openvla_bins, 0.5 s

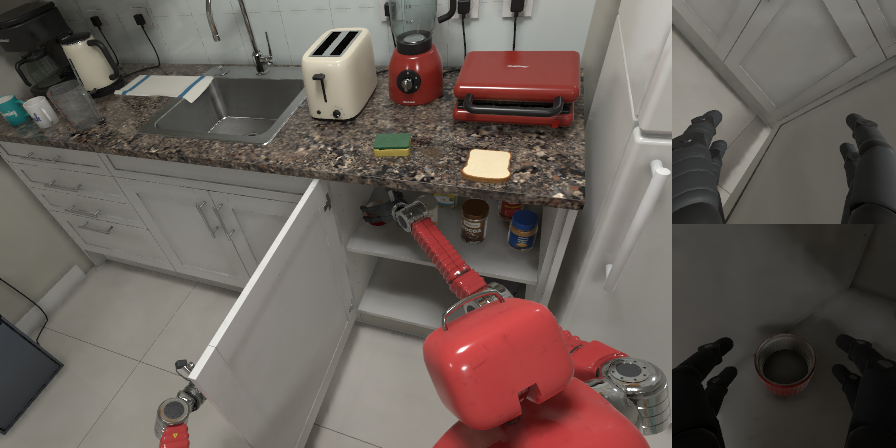R 152 -63 1444, -30 -17 94, 89 -41 21, 109, tips 18 -61 146, 18 63 147, -18 63 147, -18 -63 147. L -293 366 1172, 36 -36 86, 61 -61 -50, 126, tips 18 74 147, 18 -74 147, -18 -74 147, -18 74 147. Camera 1054, -16 -71 -69

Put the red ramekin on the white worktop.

127 144 163 129 128 130 196 128 129 128 128 124 128 128 124 128 128 132 128 128 128 128 128 128 128 255 128 128 128 128 128 128 128 128 128 128 128 128
